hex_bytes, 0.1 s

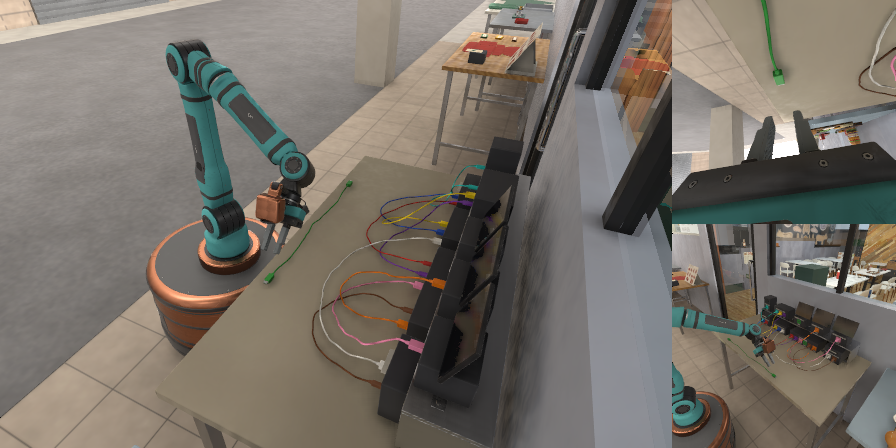R -163 688 817, -29 68 -67, 92 0 -40, 27. Camera 783, 1 60 80, 100 -1 0

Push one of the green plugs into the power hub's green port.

8808038D3816800814C1C
